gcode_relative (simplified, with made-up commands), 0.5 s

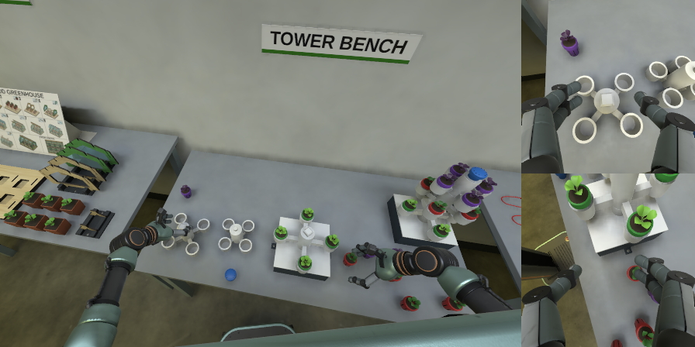R 313 -331 880, 25 43 -87, 86 -50 0, 76, tips 0 -47 146, 12 45 147, -12 46 147. L 534 270 834, 59 -31 -75, -47 -88 0, 75, tips 0 47 145, 12 -46 146, -12 -46 146. Base. Head -5 52. Camera 127 -7 1634, 61 -5 -79, -9 -100 0

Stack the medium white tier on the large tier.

T1 G91 G1 X0.0 Y0.0 Z0.0 A0.0 B0.0 C0.0 S75.8
T2 G91 G1 X-0.3 Y0.1 Z-33.2 A0.0 B-0.4 C0.0 S64.0
T2 M100 (thumb) 0.0 -6.9 0.1
T2 M100 (index) 0.0 6.7 0.0
T2 M100 (middle) 0.0 6.7 0.0
